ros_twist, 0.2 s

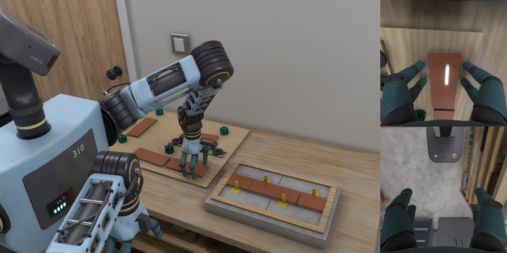R 284 -20 212, 0 0 -100, 0 100 0, 112, tips 19 -66 131, 19 66 131, -19 66 131, -19 -66 131. L 142 499 27, 0 0 -100, 2 -100 0, 69, tips 19 43 131, 19 -43 131, -19 -43 131, -19 43 131. Base. Camera 676 -406 832, -44 73 -52, 88 47 -7

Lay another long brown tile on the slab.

right_twist: {linear: {x: 0.000, y: 0.000, z: 0.000}, angular: {x: 0.00, y: 0.00, z: 0.00}}
right_gripper: {position: 0.112}
right_thumb: {thumb_x: 0.000, thumb_y: 0.000, thumb_z: 0.000}
right_index: {index_x: 0.000, index_y: 0.000, index_z: 0.000}
right_middle: {middle_x: 0.000, middle_y: 0.000, middle_z: 0.000}
right_ring: {ring_x: 0.000, ring_y: 0.000, ring_z: 0.000}
left_twist: {linear: {x: 0.002, y: 0.001, z: 0.000}, angular: {x: 0.00, y: 0.00, z: 0.00}}
left_gripper: {position: 0.070}
left_thumb: {thumb_x: 0.000, thumb_y: 0.000, thumb_z: 0.000}
left_index: {index_x: 0.000, index_y: 0.000, index_z: 0.000}
left_middle: {middle_x: 0.000, middle_y: 0.000, middle_z: 0.000}
left_ring: {ring_x: 0.000, ring_y: 0.000, ring_z: 0.000}
cmd_vel: {linear: {x: 0.000, y: 0.000}, angular: {z: 0.00}}
